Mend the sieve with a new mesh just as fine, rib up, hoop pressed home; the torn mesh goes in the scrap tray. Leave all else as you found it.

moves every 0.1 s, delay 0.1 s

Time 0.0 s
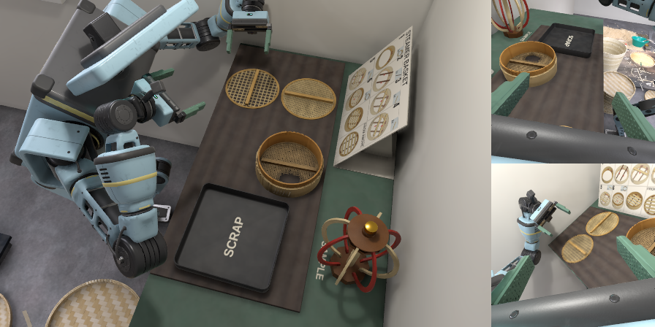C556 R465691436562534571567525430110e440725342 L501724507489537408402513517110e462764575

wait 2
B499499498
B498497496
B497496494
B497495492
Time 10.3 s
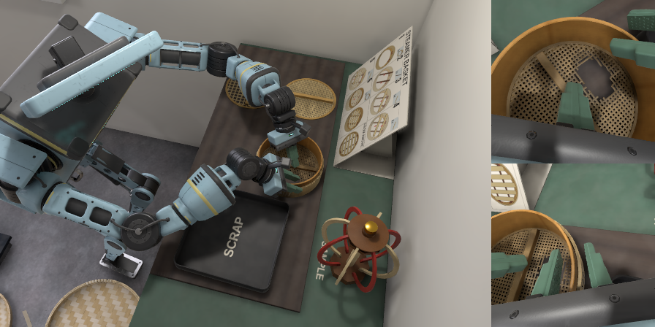C556 R540765409574567509513500401030e435744363 L539771431526585454413500451000e481741516

L500503500
L500506500
L500509501
L500510501
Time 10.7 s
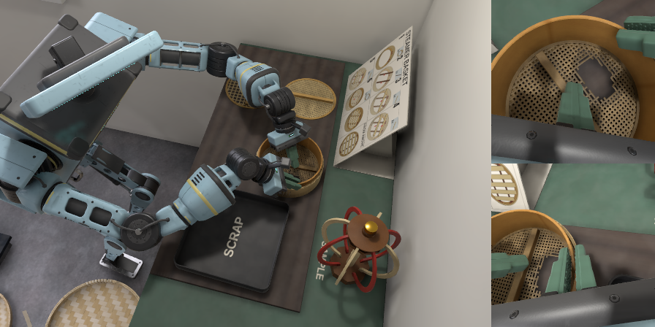C556 R539765409574567509513500401005e435744363 L540771431526585454413500451000e481741517

L500513501
L500516501
R500499499 L500518501
R500497499 L500520501
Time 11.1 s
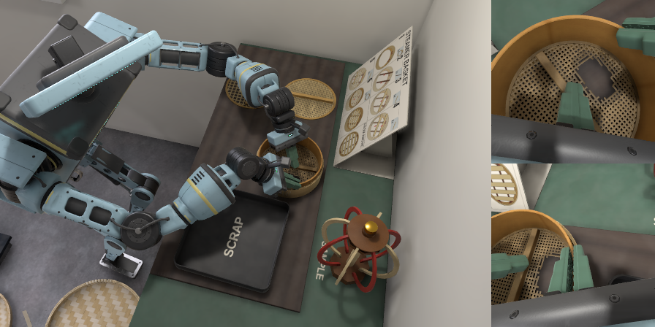C556 R539765409574567509512499401004e435744363 L539771431527584453413500451000e481742517

R500495499
R500493499
R500490499
R502494500
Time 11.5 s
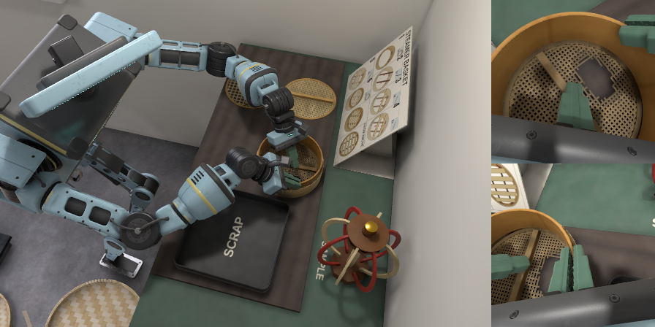C556 R539764409574567509512499401004e435743363 L539771431527583452413500451000e481742517

R502496500
hold
hold
hold
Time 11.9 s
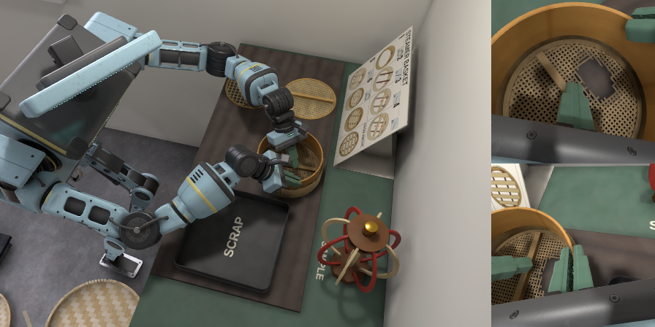C556 R539761408574567509512499401004e436742363 L539771431527583452413500451000e481742518

hold
hold
R503502500
hold
R503502499
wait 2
R502495500 L499505502503500502536
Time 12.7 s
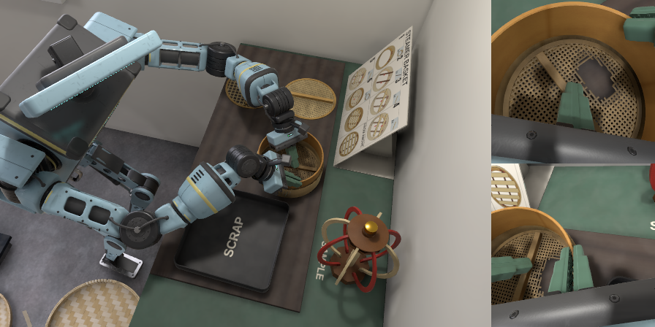C556 R540761408574567509513500401004e436742363 L539771431527583452413500451000e481742518

R502488500 L499488502
R501483501 L499466502
R498483499 L498446503500498500500
R490488488 L496443506500494499500
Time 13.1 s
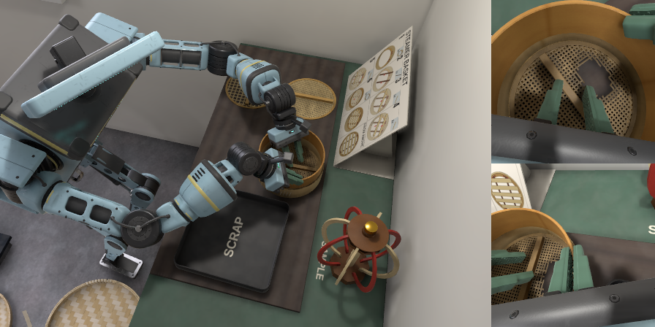C556 R540758408573567509513500401004e436739363 L539768432526585454413500451027e481738517

R482494475500501500500 L496448508499490498500
R474498463501502500500 L495466506498485498500
R469499458501503500500 L494484502497483497500
R468500455e472505456 L494496500497482497500
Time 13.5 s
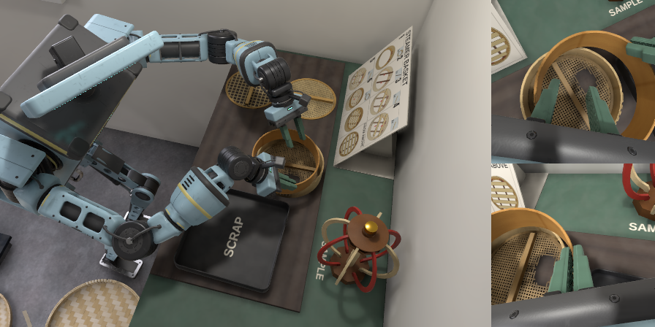C556 R533754399574567508511500401004e432740353 L538744435534583457421501439036e482728518

R468501455500503501500e470503458 L494499500497481497500
R468500454500503501500 L493501500498481497500
R469499453501503501500 L493501500498482497500
R472497451501504500500 L493500500497482496500
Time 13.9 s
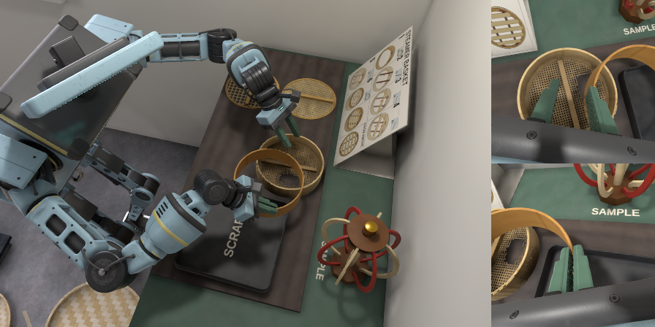C556 R519753380574567505507500400004e419743335 L535744435549580466441502420036e482729519

R474497450500505500500 L493502500497481497500e500497496
R477495449500505500500 L493501500498481497500e501496491
R480493448500506500500 L493500501498483497500
R482493448500506501500 L493502500498487498500
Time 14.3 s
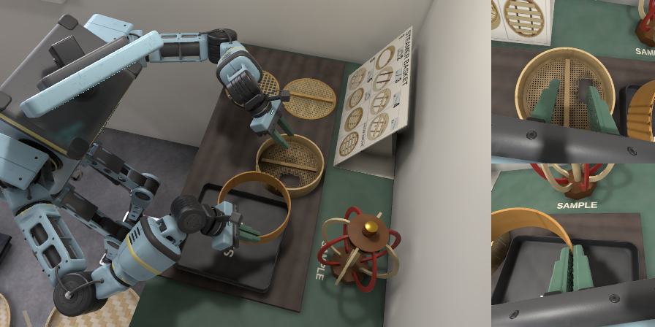C556 R508751358575566500501500400004e404742322 L532744435561576478465501406036e482728517

R484491447500507500500 L496500501498490498500
R484492446500507500500
R484492446501507500500e474491487 L499501500500498500500
R484491447500507500500e474489488
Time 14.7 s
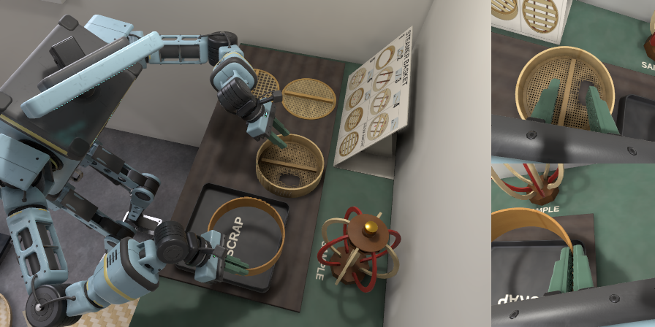C556 R500748335574567493491500400004e392740315 L530744435566574486479500402036e482728514

R485491449500506500500
R488494460500505500500
R491496472500504500500
R496498486
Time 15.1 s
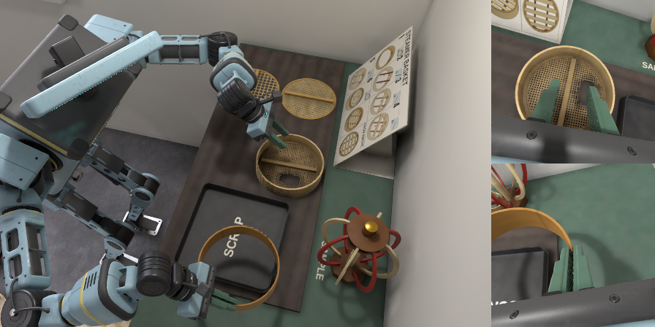C556 R493745315573567487483500402004e382737311 L530744435566574486480500402036e482728514

hold
hold
R500500501
hold
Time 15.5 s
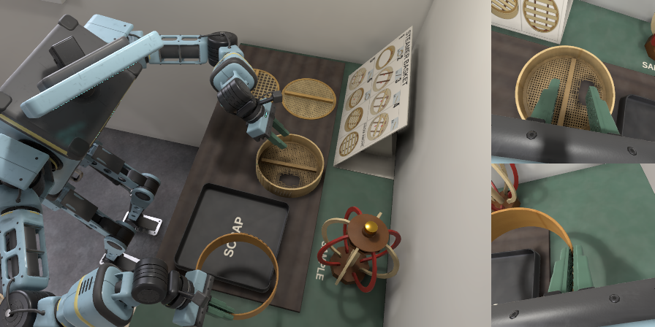C556 R492744311573567485481500402004e381736311 L530744435565574486480500402036e482728514

hold
R499500500
R498499500
hold
hold
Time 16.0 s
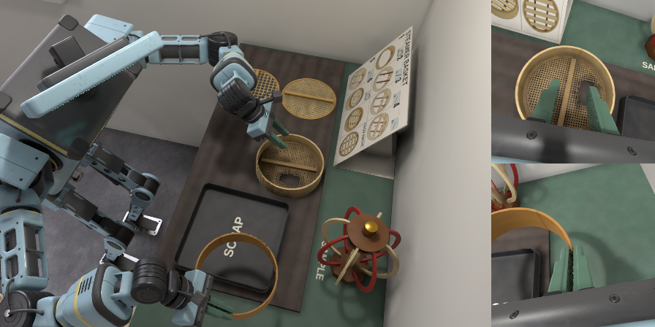C556 R492744311573567485481500402004e381736311 L530744435565574486480500402036e482728514

hold
L504513499500501500500
L507527498
L511540498501501500500
L512545498500501500500
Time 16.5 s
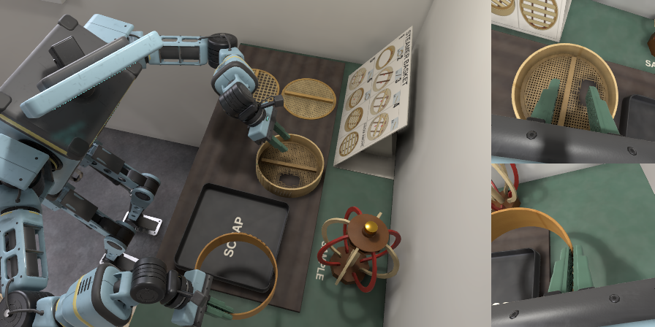C556 R492744311573567485481500402004e381736311 L531750435565574486479500402036e482731514

L511544498500501500500
L508539498
L504529499
L501520499
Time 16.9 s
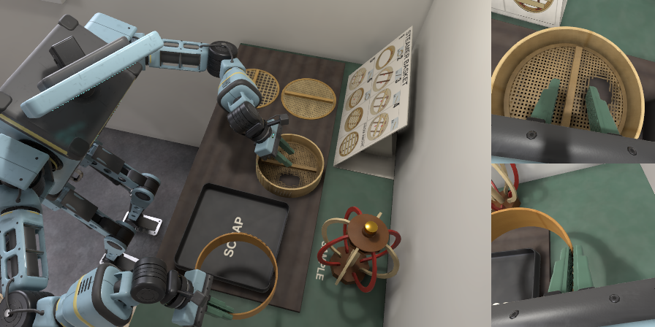C556 R492744311573567485481500402004e381736311 L536768434565575486478500402036e481740515

L501511500
hold
hold
hold
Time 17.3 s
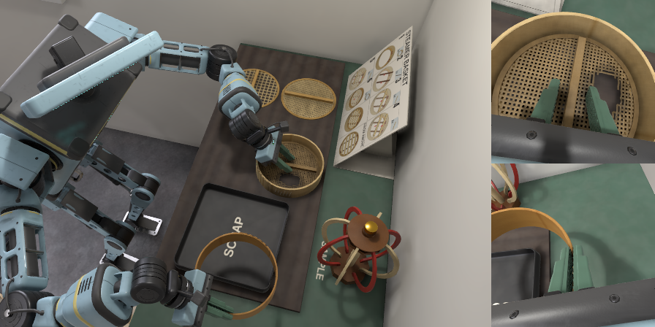C556 R492744311573567485481500402004e381736311 L536774434565574486478500402036e481743515

L500500500500500500464
hold
hold
hold
hold
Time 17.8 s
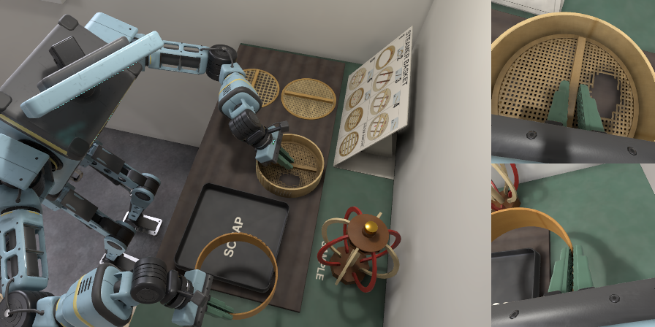C556 R492744311573567485481500402004e381736311 L536774434565574486478500402011e481743515

hold
L499493500
L499480500
L499469499
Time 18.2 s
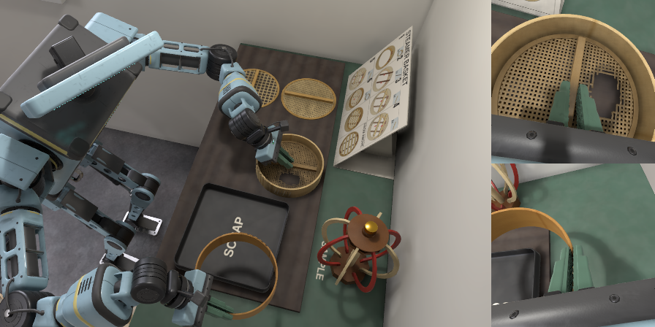C556 R492744311573567485481500402004e381736311 L536772434565574486478500402011e481743515

L497464496500501500500
L490469486500505500500
L479477470500511500500e502486486
L471487458500516500500
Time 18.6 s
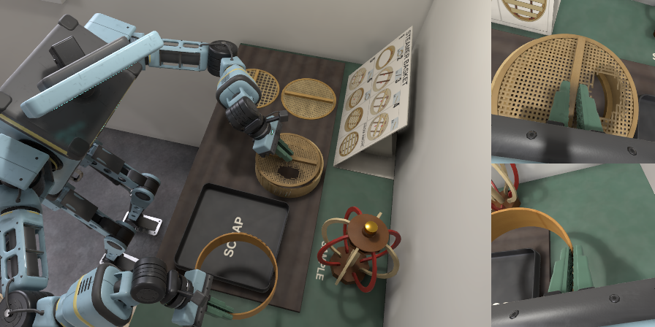C556 R492744311573567485481500402004e381736311 L533758430564575482473500404011e482736513

L467496452500518500500
L466502451500519500500
L465504451500519500500
L465503452500519500500
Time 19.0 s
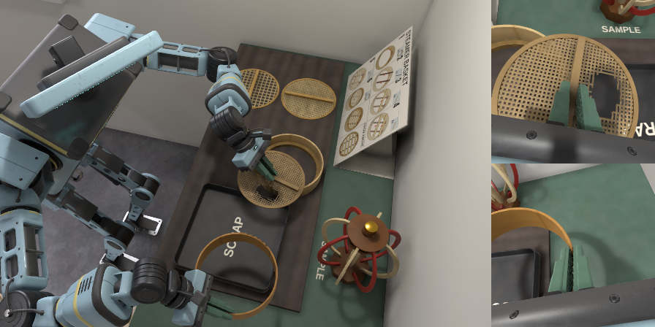C556 R492744311573567485481500402004e381736311 L521756412558575468451500413011e482735503

L465503452500519500500
L465503452500519500500
L465503453500519500500
L466507455500518500500
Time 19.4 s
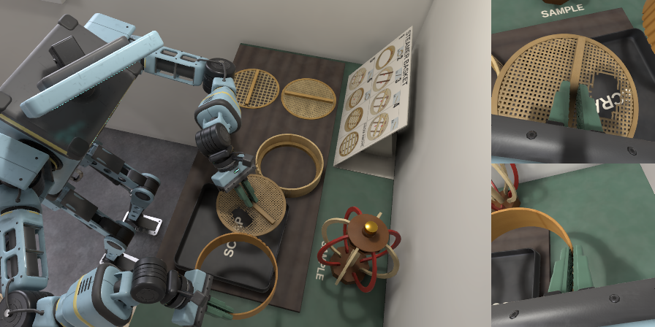C556 R492744311573567485481500402004e381736311 L504758388545575451426501432011e480736491

L469514460500517500500
L478524471499512500500
L490535487e496516495
L498535497
